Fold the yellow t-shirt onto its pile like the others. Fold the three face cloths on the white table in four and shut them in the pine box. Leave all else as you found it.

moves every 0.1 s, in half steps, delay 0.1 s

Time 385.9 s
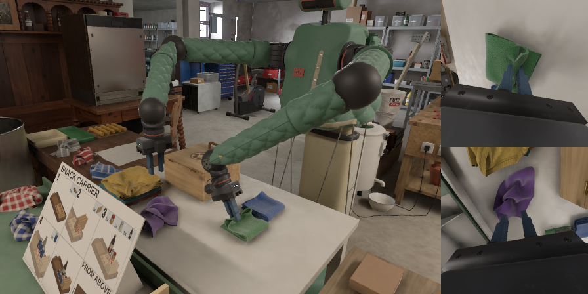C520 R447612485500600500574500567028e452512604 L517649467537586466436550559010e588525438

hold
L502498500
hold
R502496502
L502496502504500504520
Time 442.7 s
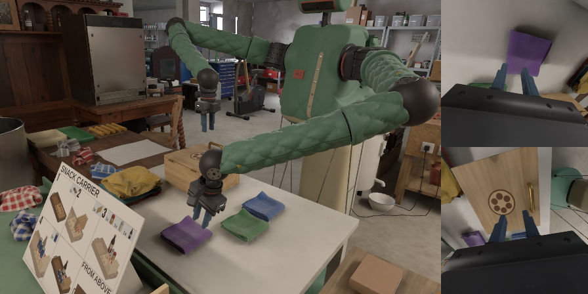C520 R490595554500600500568500574034e448490663 L487633441480596519429473565030e617533426

R537540541486502512500
R545548551484502514500
R543548547486502512500e491572530
R525550526492500508500e488574514
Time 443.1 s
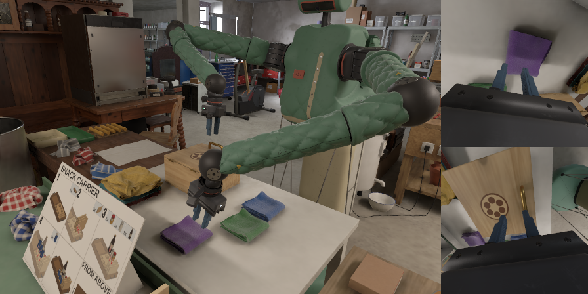C520 R496602561493599492568510572034e448495668 L487633441480596519429473565030e617533426

R506554508496500504500e492550488
R498554496
R498548494
R500528496 L504496500
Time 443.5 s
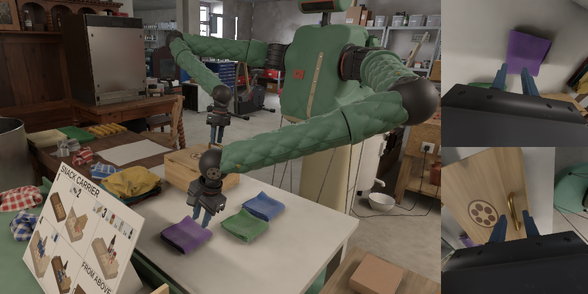C520 R498614564489599488568516572034e446507669 L487633441480596519429473565030e616533426

hold
hold
hold
hold
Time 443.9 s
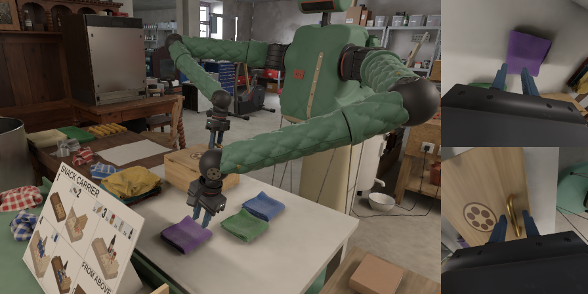C520 R498618563489599488568516572034e445510668 L487633441480596519429473565030e617533426

hold
R502500498
R502500498
R502498498
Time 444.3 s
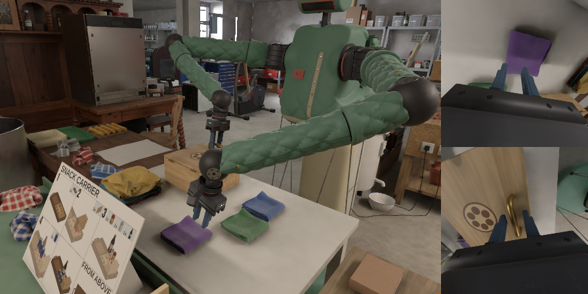C520 R498618563489599488568516572034e445510667 L487633441480596519429473565030e617533426

hold
hold
R502498504500500500494
R504496504
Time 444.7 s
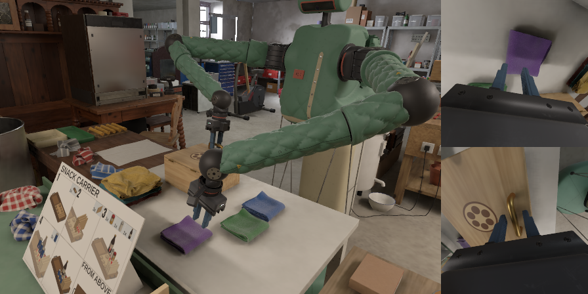C520 R498618563489599488568516572034e445510667 L487633441480596519429473565030e617533426

hold
R502498502500500500494
hold
R502498502500500500494
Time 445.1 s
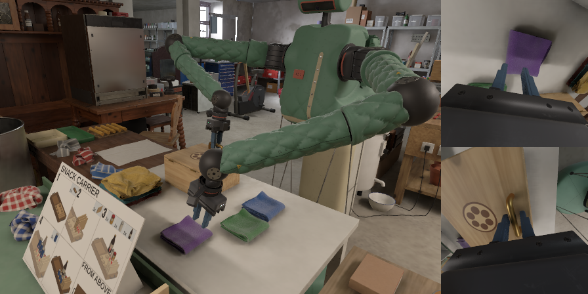C520 R498618563489599488568516572023e445510668 L487633441480596519429473565030e617533426

hold
R502496500500500500494
hold
R504498502500500500496
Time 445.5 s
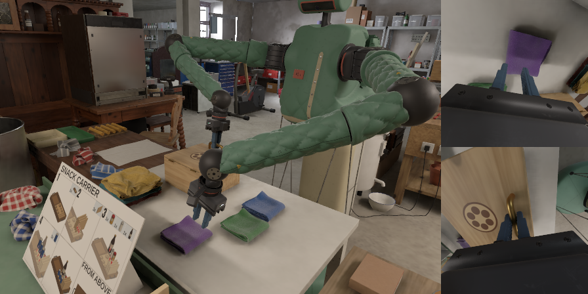C520 R498618563490599488568516572012e445510668 L487633441480596519429473565030e617533426

hold
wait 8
R502490500
R502484500502500498500
R500476498
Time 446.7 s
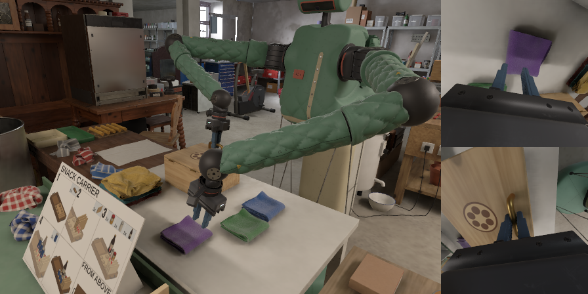C520 R498617563490599489568515572012e445509668 L487633441480596519429473565030e617533426

R500472498504500498500e500478490
R498466496504500496500
R496460492504500496500
R494458490506500496500
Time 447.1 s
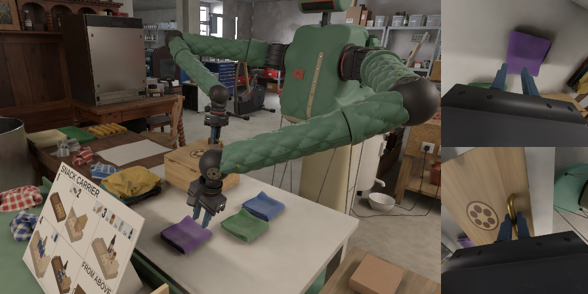C520 R497611562493599492569511572012e446505668 L487633441480596519429473565030e617533426

R492458490506500496500
R490460488504500496500
R490462486504500496500e502478486
R488460484504500496500
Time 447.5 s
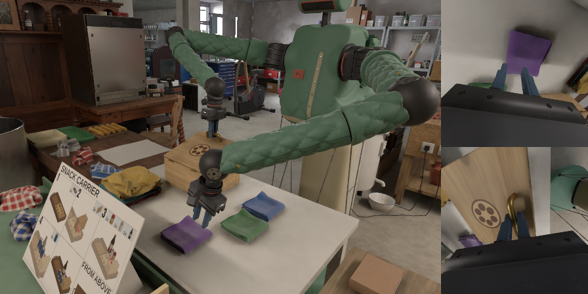C520 R494603560497600496569505572012e447501668 L487633441480596519429473565030e617533426

R486460482504500496500
R486464482506500496500
R486466482506500496500
R484466480504500496500
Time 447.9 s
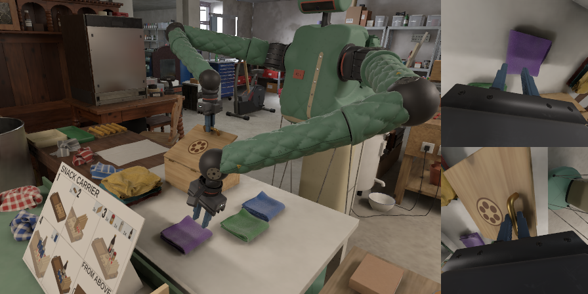C520 R491595556501600501569498572012e447496666 L487633441480596519429473565030e617533426

R482468480504500496500
R482468478504500496500
R480472478504500496500e499488472
R480472476504500496500e499490468
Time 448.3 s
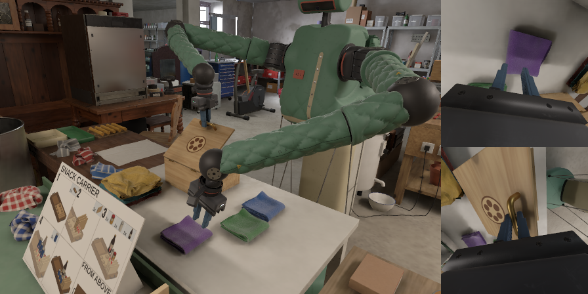C520 R487589552505600505569492572012e447493664 L487633441480596519429473565030e617533426

R478474476504500498500
R478476476504500496500
R478478476504500496500
R486486486
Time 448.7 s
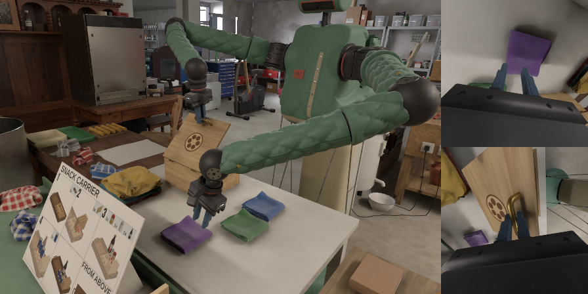C520 R482583547509599509569487572012e448490660 L487633441480596519429473565030e617533426

hold
hold
hold
R490492490502500498500
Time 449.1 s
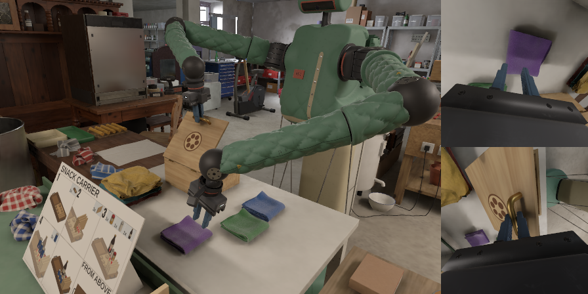C520 R481582546510599510569486572012e448490658 L487633441480596519429473565030e617533426

R480484478506500496500
R475482472506500496500
R475484472504500496500e499500458
R475486472504500496500
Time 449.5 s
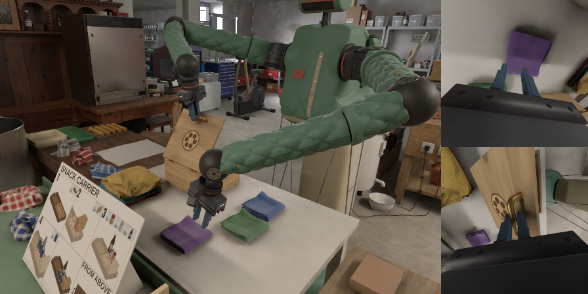C520 R477579541513598514568481571012e448489654 L487633441480596519429473565030e617533426

R473488475506498496500
R473488473506498496500
R473490473504500496500
R473492473504500494500
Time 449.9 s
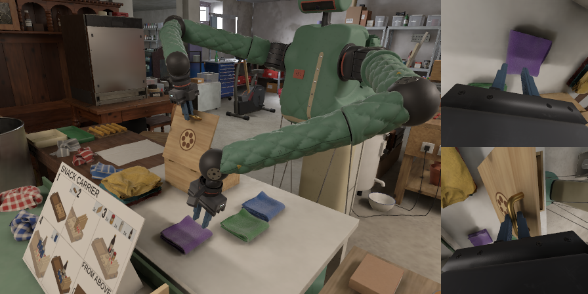C520 R471576535516597518567475570012e448489647 L487633441480596519429473565030e617533426

R473494473504500496500
R473496473504500496500e501510450
R473498473504498496500
R473498473504498496500
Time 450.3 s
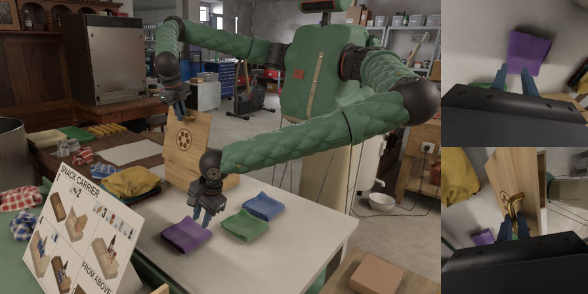C520 R465576528521595522566470569012e448489640 L487633441480596519429473565030e617532426

R473500475504500496500
R476502476504500496500
R478502480504498496500
R482502482504498496500
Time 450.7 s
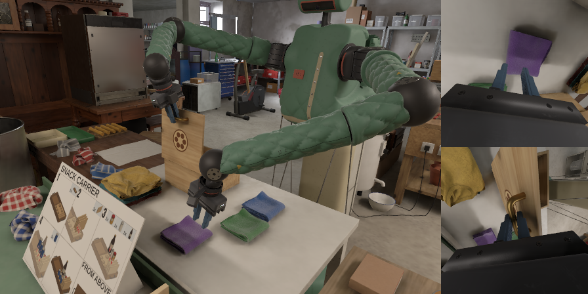C520 R459576522524593526565465567012e448491633 L487633441480596519429473565030e617532426

R486502486502500496500
R492500494
R498498500
R500498504
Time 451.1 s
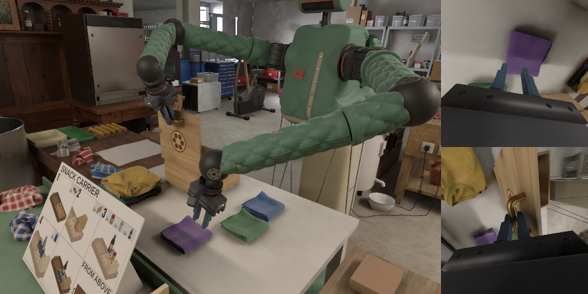C520 R456577519526592528564462567012e449493628 L487633441480596519429472565030e617532426

hold
R500498504500498500510 L500500502500500500524
R500498502500498500506 L494520506
L486540508
L486548510
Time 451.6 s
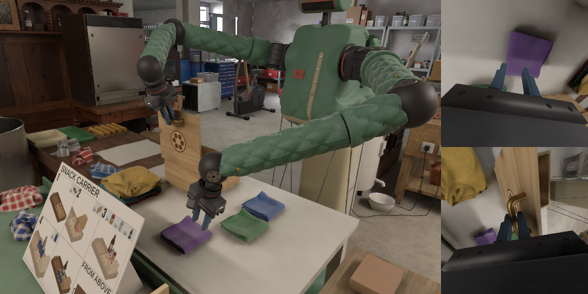C520 R456577519526592528564462567019e449493628 L486637442480596519429472565044e616534426

L488548508
R502496504 L492544506e462536519
L496542508
L500530504
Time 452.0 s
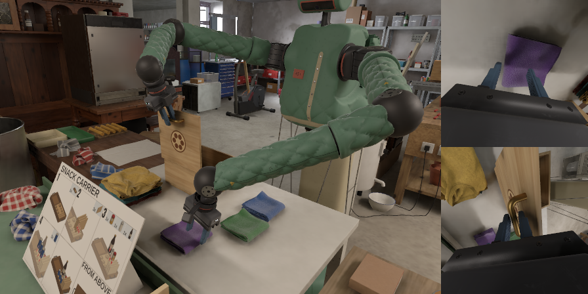C520 R456577519526592528564462567018e448493628 L484648443480596519429472565054e611540429

L502524504
L500512502
hold
L500498502
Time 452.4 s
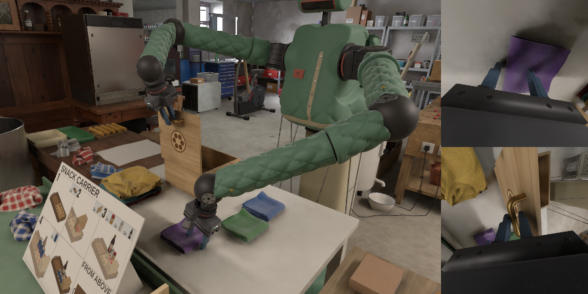C520 R456577519526592528564462567018e448493628 L484652443480596519429472565054e610543430

hold
hold
hold
R502496504
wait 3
L498498504502500504497
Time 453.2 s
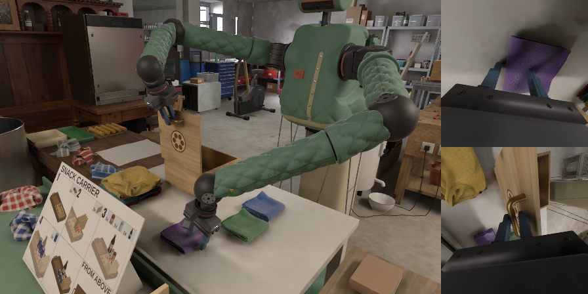C520 R456577520526592528564462567018e448493628 L484652443480596519429473565054e610543430

L496498506504500506500
L496500508508500508500
L496500508510500510497
L496502508510500512500
